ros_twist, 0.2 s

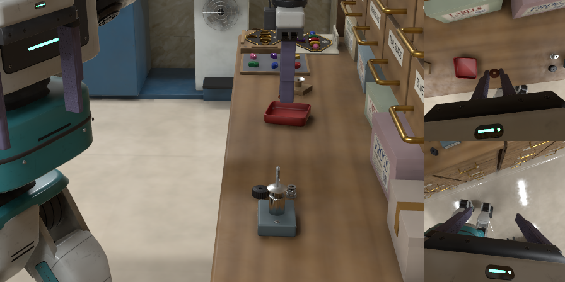R 309 -208 1063, 0 0 -100, 0 -100 0, 128. L 429 314 956, 0 -1 -100, 43 -90 1, 29. Camera 923 -834 1400, -45 80 -40, 87 49 -1

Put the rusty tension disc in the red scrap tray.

right_twist: {linear: {x: 0.000, y: 0.000, z: 0.000}, angular: {x: 0.00, y: 0.00, z: 0.00}}
right_gripper: {position: 0.128}
left_twist: {linear: {x: -0.086, y: 0.210, z: -0.043}, angular: {x: 0.00, y: 0.00, z: 0.00}}
left_gripper: {position: 0.000}
